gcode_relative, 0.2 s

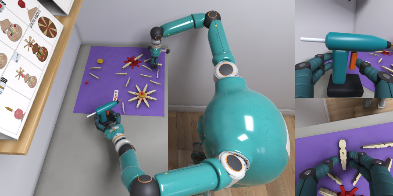R 459 -444 17, 2 0 -100, -3 100 0, 22, tips 0 -20 146, 12 18 147, -12 19 147. L 630 28 115, 67 -74 -8, -74 -67 -1, 46, tips 0 33 146, 12 -31 147, -12 -31 147. Base. Camera 311 537 1067, 11 -56 -82, -98 -19 -1

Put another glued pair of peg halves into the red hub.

T1 G91 G1 X-0.2 Y0.2 Z-1.2 A0.0 B0.0 C0.0 S0.6
T1 M100 (thumb) 0.0 1.0 0.0
T1 M100 (index) 0.0 -1.0 0.0
T1 M100 (middle) 0.0 -1.0 0.0
T2 G91 G1 X0.0 Y0.0 Z0.0 A0.0 B0.0 C0.0 S31.3
